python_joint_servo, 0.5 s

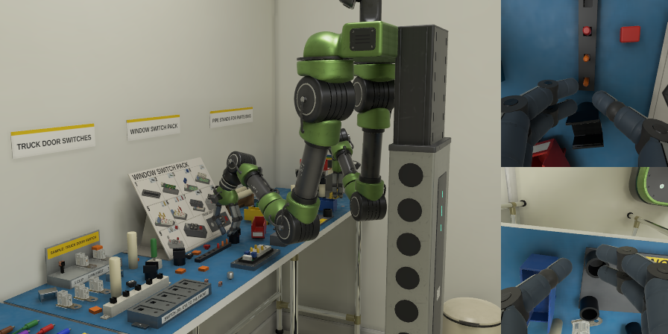R joints 49 -2 134 -18 -95 -158, 300 -519 95, 0 1 -100, -21 98 1, 24, tips 0 -21 146, 12 20 147, -12 20 147. L joints -31 13 107 -18 -89 -159, 507 7 48, -9 8 -99, 99 -7 -9, 14, tips 0 16 146, 12 -14 146, -12 -14 146. Torso joints 542. Base. Camera -423 1545 545, 47 -87 -16, -88 -48 -1
right.servo_j([0.847, -0.034, 2.331, -0.317, -1.664, -2.764])
right.gripper.move(0.024)
right.move_thumb(0.000, -0.021, 0.146)
right.move_index(0.012, 0.020, 0.147)
right.move_middle(-0.012, 0.020, 0.147)
left.servo_j([-0.543, 0.228, 1.863, -0.317, -1.558, -2.780])
left.gripper.move(0.014)
left.move_thumb(0.000, 0.016, 0.146)
left.move_index(0.012, -0.014, 0.146)
left.move_middle(-0.012, -0.014, 0.146)
torso.move(0.542)
base.move(0.000, 0.000, 0.000)

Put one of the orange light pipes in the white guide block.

left.servo_j([-0.548, 0.199, 1.818, -0.328, -1.486, -2.756])
left.move_thumb(0.000, 0.017, 0.146)
left.move_index(0.012, -0.015, 0.146)
